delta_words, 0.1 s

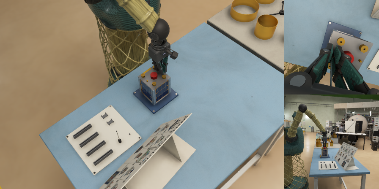R 0 1005 835, 1 100 1, -77 1 -64, 7. Base. Camera 2056, -7 82 57, 100 8 0

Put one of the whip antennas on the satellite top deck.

R up 1 open 12 B500500500
